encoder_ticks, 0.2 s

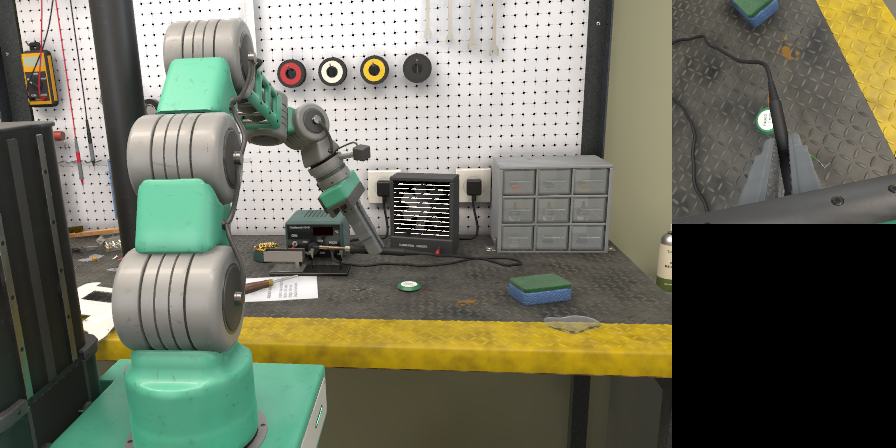R joints -92 22 11 83 49 51 57, 227 513 94, 47 4 -88, -11 -99 -10, 13. Torso joints 518. Camera 326 -598 422, -15 96 -24, 99 14 -4
1006,2300,2175,2987,2606,2633,2692,13,518

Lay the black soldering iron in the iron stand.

967,2366,2158,2911,2612,2628,2700,0,518
